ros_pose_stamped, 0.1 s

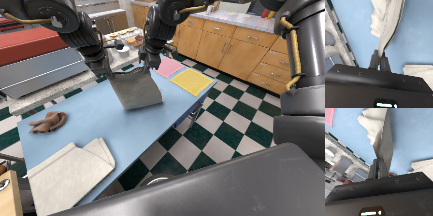R 579 -54 1139, 37 28 -89, -92 0 -38, 5. L 581 100 1132, 38 -5 -92, -93 0 -38, 7. Base. Head -14 52. Camera 124 -19 1422, 60 -15 -78, -25 -97 0
right_pose: {position: {x: 0.5789, y: -0.0540, z: 1.1387}, orientation: {x: -0.707, y: 0.667, z: -0.039, w: 0.233}}
right_gripper: {position: 0.0053}
left_pose: {position: {x: 0.5809, y: 0.1001, z: 1.1322}, orientation: {x: -0.691, y: 0.696, z: -0.155, w: 0.117}}
left_gripper: {position: 0.0067}
base: {forward: 0.0000, left: 0.0000, turn_left: 0.000}
head: {pan: -0.250, tilt: 0.902}

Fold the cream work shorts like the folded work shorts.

right_pose: {position: {x: 0.5618, y: -0.0547, z: 1.1223}, orientation: {x: -0.708, y: 0.670, z: -0.030, w: 0.223}}
right_gripper: {position: 0.0000}
left_pose: {position: {x: 0.5638, y: 0.1006, z: 1.1155}, orientation: {x: -0.693, y: 0.698, z: -0.146, w: 0.107}}
left_gripper: {position: 0.0074}
